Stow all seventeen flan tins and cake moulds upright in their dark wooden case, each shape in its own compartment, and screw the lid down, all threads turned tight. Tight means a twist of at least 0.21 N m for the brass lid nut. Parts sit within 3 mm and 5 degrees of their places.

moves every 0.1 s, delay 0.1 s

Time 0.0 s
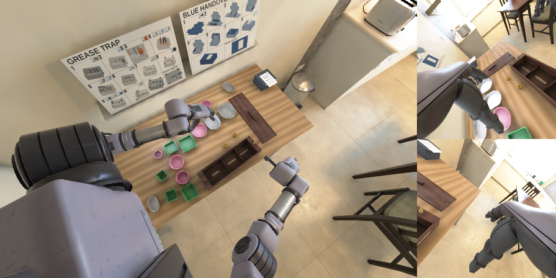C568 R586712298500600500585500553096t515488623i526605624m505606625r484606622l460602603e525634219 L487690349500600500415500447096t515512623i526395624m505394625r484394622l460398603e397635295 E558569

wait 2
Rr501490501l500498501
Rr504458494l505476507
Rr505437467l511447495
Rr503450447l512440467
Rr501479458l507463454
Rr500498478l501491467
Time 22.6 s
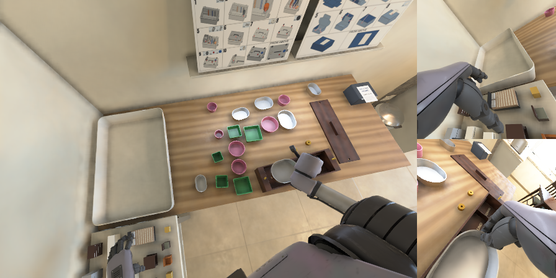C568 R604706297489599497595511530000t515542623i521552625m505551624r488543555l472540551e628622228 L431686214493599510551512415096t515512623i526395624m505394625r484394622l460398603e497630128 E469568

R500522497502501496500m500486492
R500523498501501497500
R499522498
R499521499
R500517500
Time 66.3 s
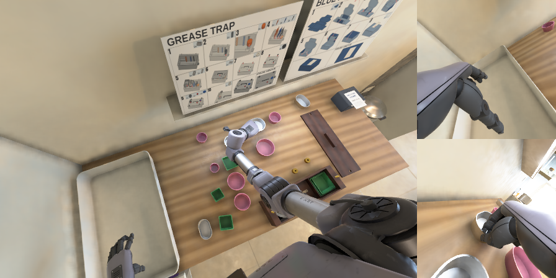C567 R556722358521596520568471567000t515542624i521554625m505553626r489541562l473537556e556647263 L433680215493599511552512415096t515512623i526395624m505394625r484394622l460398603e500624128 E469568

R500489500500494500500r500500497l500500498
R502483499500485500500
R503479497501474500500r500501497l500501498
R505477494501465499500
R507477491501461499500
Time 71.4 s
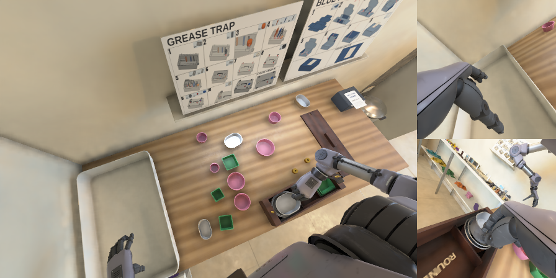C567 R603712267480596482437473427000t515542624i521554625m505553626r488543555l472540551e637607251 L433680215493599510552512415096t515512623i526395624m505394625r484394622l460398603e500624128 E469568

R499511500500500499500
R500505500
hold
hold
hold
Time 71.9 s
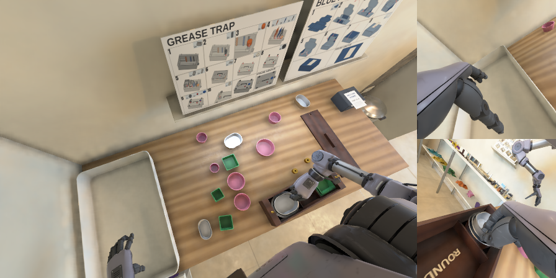C567 R603715267481596482437474427000t515542624i521554625m505553626r488543555l472540551e635611249 L433681215493599511552512415096t515512623i526395624m505394625r484394622l460398603e500624128 E469568

Rt505530485i499483492m500484491
R500500500t501511496i500494498m500494497
Rt500499500i500501500m500501500
hold
Rt500499500
Ri500500499m500500499
Rt500497499i500502499m500502499
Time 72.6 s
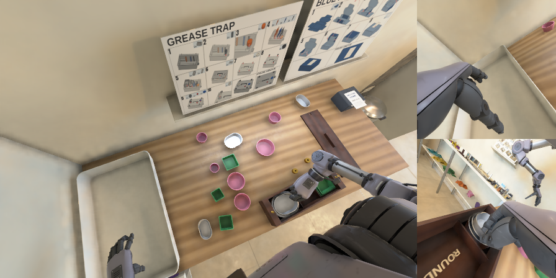C567 R603715267481596482437474427002t515539624i521557625m505556626r488543555l472540551e635611249 L433680215493599511552512415096t515512623i526395624m505394625r484394622l460398603e500624128 E469568

Rt500492499i501507499m500507499r500499503l500499502
Rt500491499i501508500r500497506l501498505
Rt500495501i500505501m500504500r500497507l501498506
R500498500i500500501r500499506l500499505
R500487500t500501501i500497500m500499500r500500504l500500503
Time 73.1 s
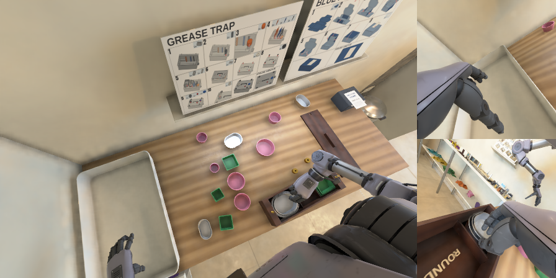C567 R603715267481596482437474427017t515531624i522564625m505562625r489540562l473538556e635611249 L433680215493599511552512415096t515512623i526395624m505394625r484394622l460398603e500624128 E469568

R500475500r500500503l500500502
R501472501
R500477500l500500501
R499486500
R500494500
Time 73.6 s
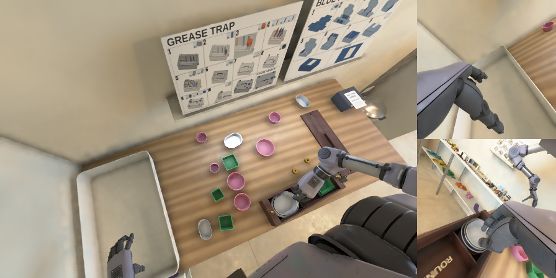C567 R603704267481597482436474427014t515532625i522562625m505561625r489540566l473538559e641597257 L433681215494599511552512415096t515512623i526395624m505394625r484394622l460398603e500624128 E469568

hold
hold
hold
R494500508500506500500
R487501517501513499500
R481502526502521498500
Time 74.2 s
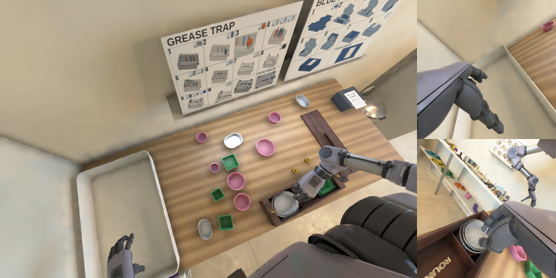C567 R603704268481596482434474429014t515532625i522562625m505561625r489540566l473538559e641594259 L433680215493599511552512415096t515512623i526395624m505394625r484394622l460398603e500624128 E469568

R478503531502526497500
R476504534502532497500
R475504533502535497500
R477503530501536496500
R479503528501536496500
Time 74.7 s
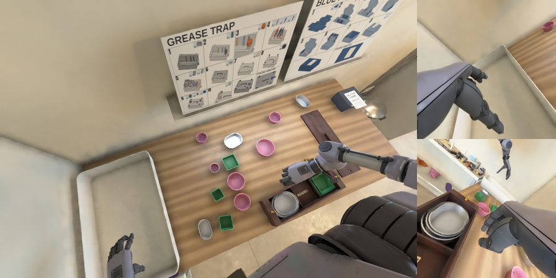C567 R591705284480598495407480469014t515532625i522562625m505561625r489540566l473538559e641594261 L433680215493599511552512415096t515512623i526395624m505394625r484394622l460398603e500624128 E469568

R483502523501532497500
R486502517500528497500
R488503514500525497500
R489503512500521498500
R490501510500517499500
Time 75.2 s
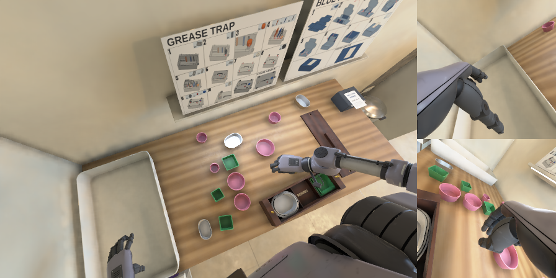C567 R583707296487599504404487523014t515532625i522562625m505561625r489540566l473538559e642594258 L433680215493599511552512415096t515512623i526395624m505394625r484394622l460398603e500624128 E469568

R492500510500515499500
R493500509501514499500
R493500508501514499500
R493501508500514498500
R492501510500517498500
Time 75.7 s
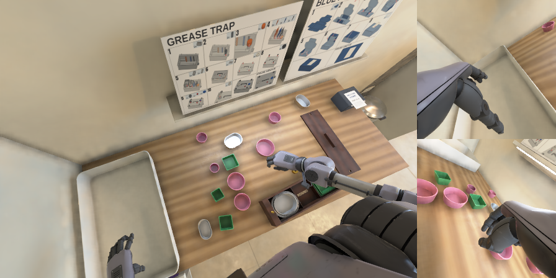C567 R579707301490599506413489548014t515532625i522562625m505561625r489540566l473538559e639605242 L433680215493599511552512415096t515512623i526395624m505394625r484394622l460398603e500624128 E469568

R490501513499522498500
R488502514499526498500
R486503518498530497500
R484503521497535497500
R482502525497540497500
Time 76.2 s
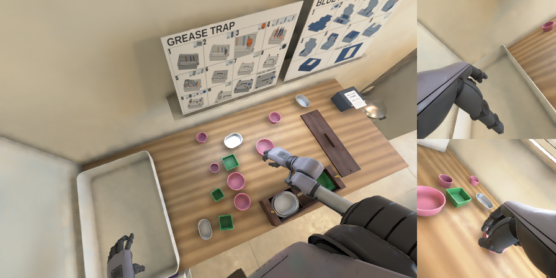C567 R574708308496600505439494579014t515532625i522562625m505561625r489540566l473538559e626621226 L433680215493599510552512415096t515512623i526395624m505394625r484394622l460398603e500624128 E469568

R481502526497542498500
R481502527496541499500
R482503527496540499500
R480502529496540499500
R478503530496539500500
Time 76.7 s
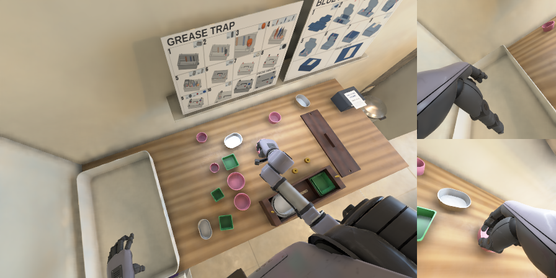C567 R565709321499600498507502600014t515532625i522562625m505561625r489540566l473538559e597642225 L433680215493599510552512415096t515512623i526395624m505394625r484394622l460398603e500624128 E469568

R478503532496538501500
R477503534496536501500
R475503535497534501500
R475503536497531502500
R480502529498524501500
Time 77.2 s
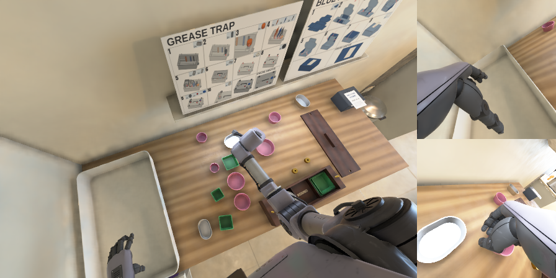C567 R552711338493600494567509573014t515532625i522562625m505561625r489540566l473538559e568650247 L433680215493599510552512415096t515512623i526395624m505394625r484394622l460398603e500624128 E469568

R486501521499516501500
R491501512499510500500
R496500506
R498500503500501500500
hold
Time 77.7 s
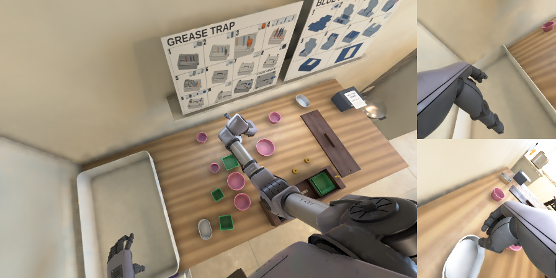C567 R545711348490599493585512551014t515532625i522562625m505561625r489540566l473538559e556648262 L433680215493599511552513415096t515512623i526395624m505394625r484394622l460398603e500624128 E469568

hold
hold
R500507500
R500514499
R500518499
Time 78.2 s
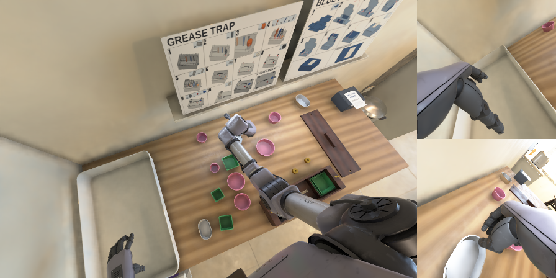C567 R545714348490599493585512551014t515532625i522562625m505561625r489540566l473538559e556648262 L433680215493599511552512415096t515512623i526395624m505394625r484394622l460398603e500624128 E469568

R500519500
R500517500
R500512500
R500507500
hold
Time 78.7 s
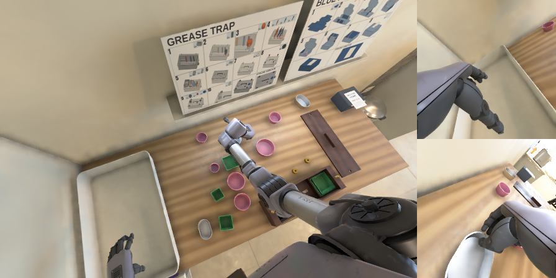C567 R545722348490599493585512551014t515532625i522562625m505561625r489540566l473538559e554647264 L433680215493599511552512415096t515512623i526395624m505394625r484394622l460398603e500624128 E469568

R500500500
hold
Rt500502500m500499500
Rt500506500i500496500m500495500
hold
Rt500506500i500496500m500495500
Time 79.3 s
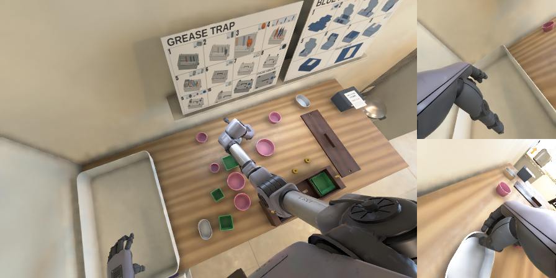C567 R545722348490599493585512551008t515536625i522560625m505558625r489540566l473538559e554647264 L433680215493599511552512415096t515512623i526395624m505394625r484394622l460398603e500624128 E469568

Rt500505500i500496500m500495500
Rt500505500i500496500m500495500
Ri500496500m500496500
Rt500501499i500496500m500500499
R500498500t501510497i500497499m500495498
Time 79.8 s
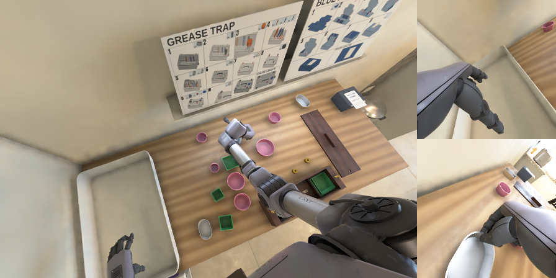C567 R545722348490599494585512552000t515540625i521554625m505553626r489540566l473538559e554647264 L433680215493599511552512415096t515512623i526395624m505394625r484394622l460398603e500624128 E469568

R500488499t503525488i499490495m500488493r500500498l500500498
R502474497t505538479i499483491m500482489r500500497
R508463490t506540476i498480490m500481488r500500497l500500497
R514458480500501500500t506538477r500500497
R523463467r500500497l500500498
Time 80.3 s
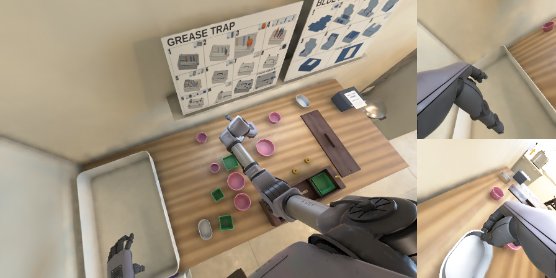C567 R548708344490599494585512551000t515543624i521554625m505552625r489540562l473538556e560649257 L433680215494599511552512415096t515512623i526395624m505394625r484394622l460398603e500624128 E469568

R530471457r500500497l500500498
R534484451499500501500i498480490r500501497l500500498
R536492447
R537498447r500501498l500501498
R537500447499501500500
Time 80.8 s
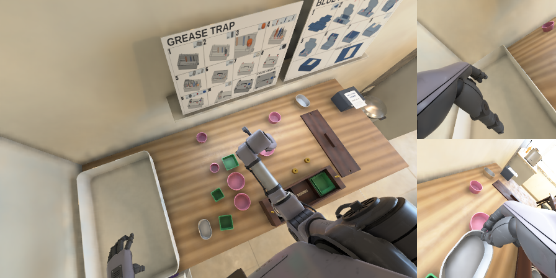C567 R565699319489599494585513551000t515543624i521554625m505552625r488541558l473538554e581648233 L433680215494599511552512415096t515512623i526395624m505394625r484394622l460398603e500624128 E469568

R538500446r500501498l500501498
R537500446
R536500447500500501500t505531483i499483491m500485491l500501498
R537501446500501501500t504527487i499485493m500487493r500501499
R536501448l500501499
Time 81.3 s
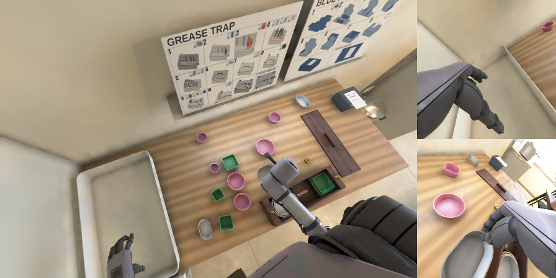C567 R585699291488599494586513550000t515543624i521554625m505552625r488542556l472540551e605633209 L433681215494599511552512415096t515512623i526395624m505394625r484394622l460398603e500624128 E469568

R536501448
R534501450
R531503455
R523505466
R515506479
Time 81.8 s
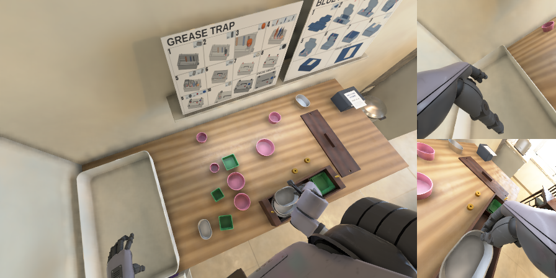C567 R601700268488599494586513549000t515543624i521554625m505552625r488543555l472540550e619612195 L433680215494599511552512415096t515512623i526395624m505394625r484394622l460398603e500624128 E469568

R507504489
R504502495
hold
hold
hold
hold
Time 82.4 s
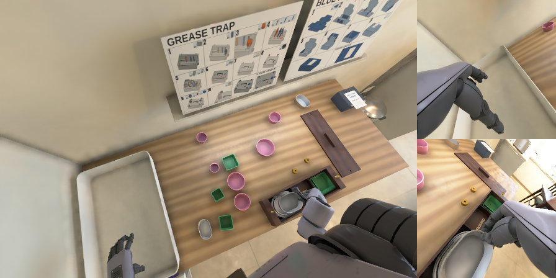C567 R604702263488599494586513549000t515543624i521554625m505552625r488543555l472540550e621607193 L433680215493599511552512415096t515512623i526395624m505394625r484394622l460398603e500624128 E469568

hold
R499508500501497499500
R499517500502494498500
R498523499502494499500
R499524499501496499500t504531483i499483492m500486492
R500521500t505535481i498481491m500484491
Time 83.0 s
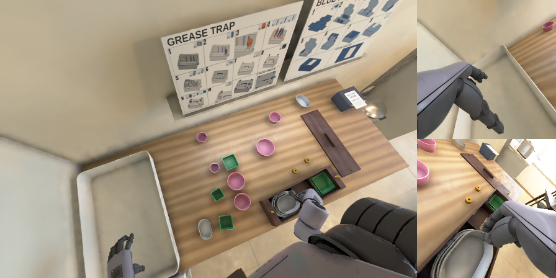C567 R603709263490599495583511555000t515543624i521554625m505552625r488543555l472540550e617611191 L433680215493599510552512415096t515512623i526395624m505394625r484394622l460398603e500624128 E469568

R500516500t506538477i498479489m500482489
R500508500
Rt505535480i498480490m500484490
Rt504528486i499484493m500487493
Rt504527486i499485493m500488493
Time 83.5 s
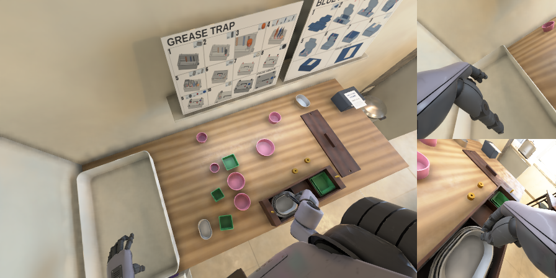C567 R603715263491599495582510556000t515543624i521554625m505552625r488543555l472540550e613615192 L433680215493599511552512415096t515512623i526395624m505394625r484394622l460398603e500624128 E469568

Rt503521491i499488495m500491495
Rt501507497i500496498m500497498
Rt499500500i500500499m500501500
Rt499500500i500501500
Rt500500499i500501500
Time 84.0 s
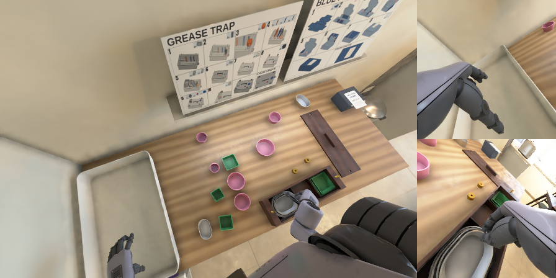C567 R603715263491599495582510556000t515540625i521555624m505553625r488543555l472540550e613615192 L433680215493599511552512415096t515512623i526395624m505394625r484394622l460398603e500624128 E469568

Rt500500499i500501500m500501500
Rt500498499i500503500m500503500
Rt500493500i501508501m500508500r500499503l500499503
Rt500491500i501511501m500510500r500497506l500499504
Rt500494500i501511501m500509500r500498507l500499504
R500499500t500498500i500505500m500506500r500499506l500499505
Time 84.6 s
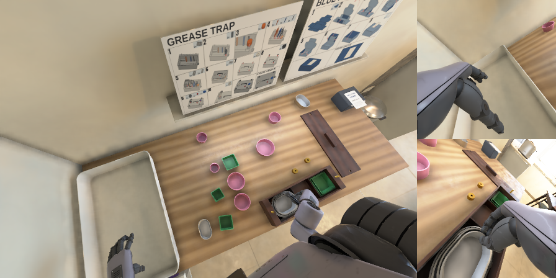C567 R603714263491599495582510556011t515534624i522562625m505560625r488541558l472539553e613615192 L433680215493599511552512415096t515512623i526395624m505394625r484394622l460398603e500624128 E469568

R500490501i500498500m500501500r500500504l500499504
R498481502500499500500i500495500m500497500r500500503l500499504
R491479507500496500500i500495500
R480483514500492500500
R467488522500489500500
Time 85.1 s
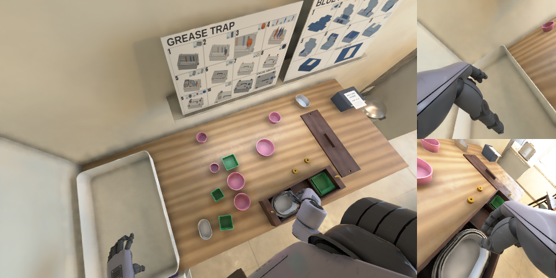C567 R602708265491599495581510558015t515532624i522563625m505562625r489540565l473538559e615612191 L433681215494599511552512415096t515512623i526395624m505394625r484394622l460398603e500624128 E469568

R459492528500486500500
R455495531500482500500
R456497532500479500500
R457499531499477500500
R458500530499476500500
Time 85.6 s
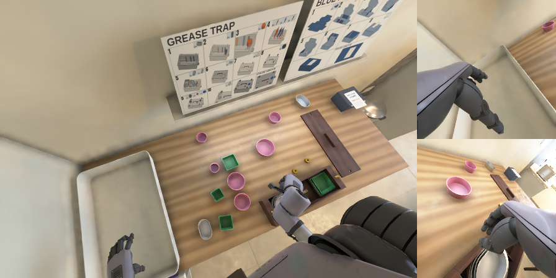C567 R581704279493599493561510579014t515532624i522562625m505562625r489540566l473538559e601625192 L433680215493599511552512415096t515512623i526395624m505394625r484394622l460398603e500624128 E469568

R459500529500474500500
R459500528500474501500
R460499528500474501500
R459499529500474500500
R459500529499475500500
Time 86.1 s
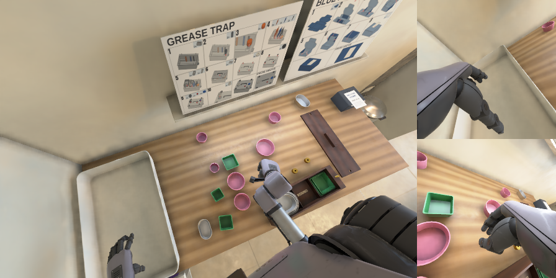C567 R559704294497599489520511597014t515532624i522561625m505562625r489540566l473538559e587638201 L433680215493599510552512415096t515512623i526395624m505394625r484394622l460398603e500624128 E469568

R458501529499476500500
R456501532500477500500
R457503531500480500500
R458507529500483500500
R462511526500487500500
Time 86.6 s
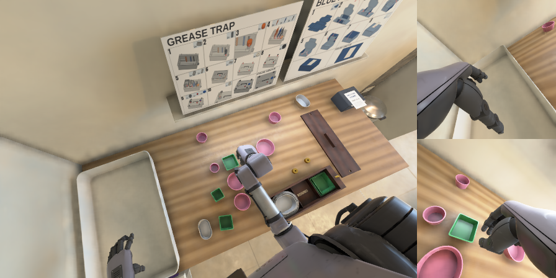C567 R537705310503599488478512597014t515532624i522561625m505562625r489540566l473538559e571647217 L433680215493599510552512415096t515512623i526395624m505394625r484394622l460398603e500624128 E469568

R473514518500491500500
R487514510500494500500
R496510504
R499505501500499501500
R499501500
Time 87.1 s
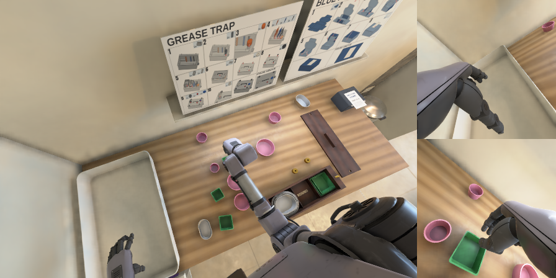C567 R525711318505599488463513592014t515532624i522561625m505562625r489540566l473538559e562650228 L433680215493599511552512415096t515512623i526395624m505394625r484394622l460398603e500624128 E469568

hold
hold
R500507500501500500500
R500514500
R500519500
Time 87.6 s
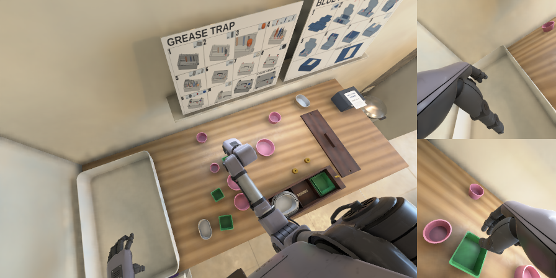C567 R525714318504599489462512592014t515532624i522561625m505562625r489540566l473538559e562650228 L433680215493599511552512415096t515512623i526395624m505394625r484394622l460398603e500624128 E469568

R500520501
R500517501
R500512500
R500507500
hold
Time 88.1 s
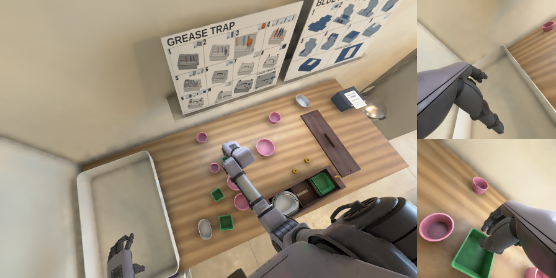C567 R525722318504599489462512592014t515532624i522561625m505562625r489540566l473538559e562650230 L433680215493599511552512415096t515512623i526395624m505394625r484394622l460398603e500624128 E469568

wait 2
Rt500502500i500497500m500498500
Rt500503500i500496500m500496500
Ri500496500
Rt500503500i500496500m500496500
Rt500503500i500496500m500496500
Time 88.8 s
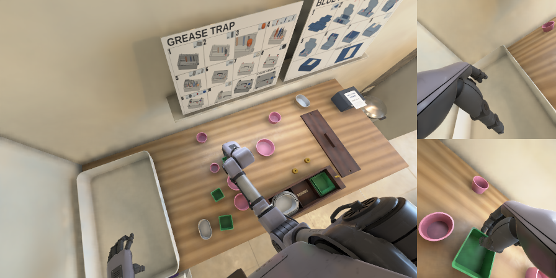C567 R525722319504599489462512592008t515535624i521558625m505558625r489540566l473538559e562650230 L433680215493599511552512415096t515512623i526395624m505394625r484394622l460398603e500624128 E469568

Rt500503500i500495500
Rt500503500i500495500m500496500
Rt500503501m500496501
Rt500499500i500499499m500501500
Rt501509497i500495498m500498498r500500499l500500499
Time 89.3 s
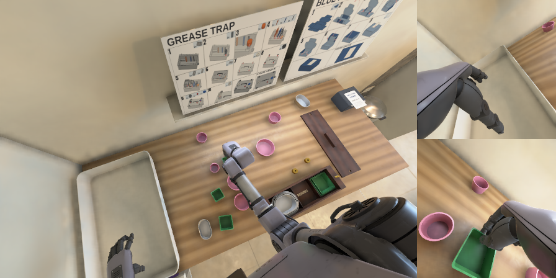C567 R525722319504599489462512592000t515537625i521553626m505553626r489540566l473538559e562650230 L433680215493599511552512415096t515512623i526395624m505394625r484394622l460398603e500624128 E469568

Rt502519492i499491496m500493495r500500497l500500497
Rt503525489i499488495m500490495
R500494500500497500500t503523490i499487495m500490495r500500497l500500498
R500483500500494500500i499486494r500500497l500500498
R504472498500488500500l500500498
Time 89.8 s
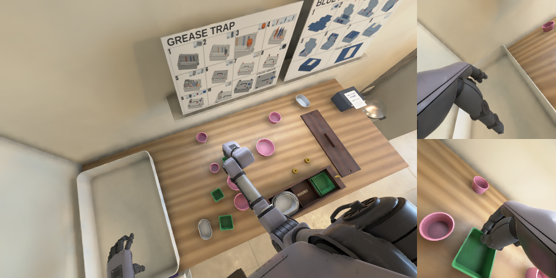C567 R525720318505599489460512591000t515540624i521552625m505552624r489541562l473538556e563650229 L433680215493599511552512415096t515512623i526395624m505394625r484394622l460398603e500624128 E469568

R508463496500482500500i499487494r500500497l500500498
R515461494499476500500l500501498
R522464491499471500500r500501497l500501498
R528471488500468500500
R531479485499466500500r500501498l500501498
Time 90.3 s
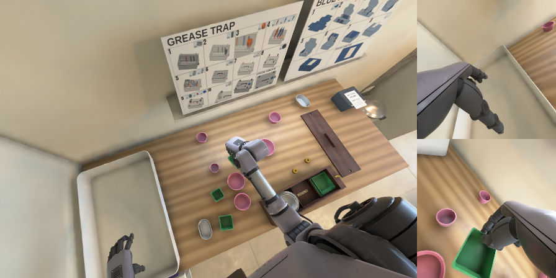C567 R532702315509599493428511568000t515540624i521551625m505552624r488541558l473539553e582648231 L433680215494599511552512415096t515512623i526395624m505394625r484394622l460398603e500624128 E469568

R532486484499465500500
R533491485499465501500
R535495484499464501500r500501499l500501499
R536497484499465500500
R537499484499466500500
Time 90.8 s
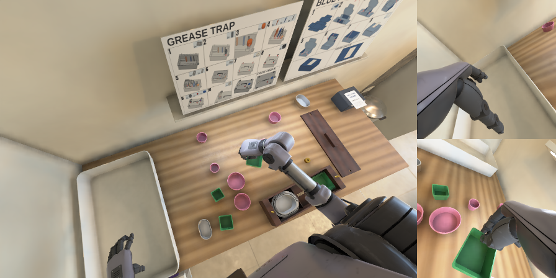C567 R547697308512599499402512518000t515540624i521551625m505552624r488542556l472540551e610637240 L433680215494599511552512415096t515512623i526395624m505394625r484394622l460398603e500624128 E469568

R540500482499467500500
R542500482499470500500
R540500482499475500500
R536500484499480500500
R527501488499487500500
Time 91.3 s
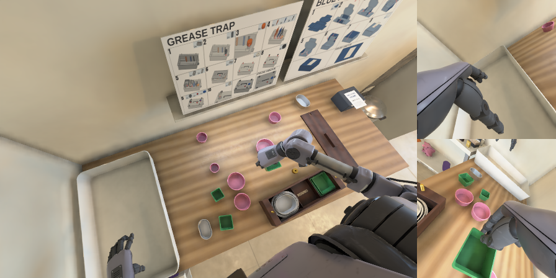C567 R567696299511599505408512464000t515540624i521551625m505552624r488543556l472540551e633613254 L433680215494599511552512415096t515512623i526395624m505394625r484394622l460398603e500624128 E469568

R517501492499492500500t504523489
R508500497
hold
hold
hold
